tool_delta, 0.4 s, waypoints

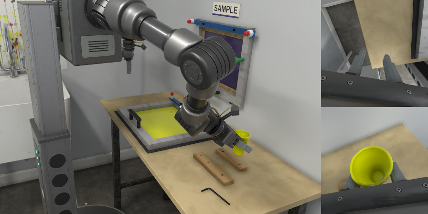R 306 493 888, 80 57 19, 23 0 -97, 50. L -167 431 1610, 0 100 0, 1 0 -100, 40. Base. Camera 602, 1 37 93, 100 -3 0

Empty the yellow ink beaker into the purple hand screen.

R481576550482499513497 L500500500
